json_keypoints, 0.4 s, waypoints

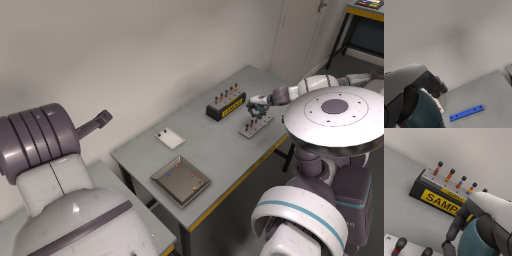R 477 -562 82, 9 -3 -100, 93 -36 10, 0, tips 24 42 134, 27 71 136, 9 55 79. L 501 515 675, 0 0 -100, -100 0 0, 119, tips 21 14 152, 30 -130 154, 6 -130 154. Base. Camera 100 610 1130, 41 -59 -70, -83 -56 -2
{"right": {"points": [466.1, -558.5, 201.5, 467.6, -558.7, 81.1, 486.4, -565.8, 83.0], "thumb": [24.1, 42.4, 133.6], "index": [26.9, 70.6, 136.2], "middle": [8.9, 55.3, 78.9]}, "left": {"points": [501.0, 515.5, 794.9, 432.0, 515.3, 674.6, 571.0, 515.2, 675.2], "thumb": [21.4, 13.5, 151.9], "index": [29.9, -129.6, 153.6], "middle": [5.8, -130.1, 154.5]}, "base": [0.0, 0.0, 0.000]}

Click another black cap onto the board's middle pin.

{"right": {"points": [447.9, -574.6, 198.8, 448.1, -575.4, 78.4, 467.1, -583.2, 80.2], "thumb": [25.1, 46.4, 131.6], "index": [28.0, 66.6, 134.1], "middle": [8.9, 55.3, 78.8]}, "left": {"points": [501.6, 515.4, 794.6, 432.5, 515.4, 674.4, 571.5, 515.2, 674.8]}, "base": [-0.1, -0.1, 0.000]}
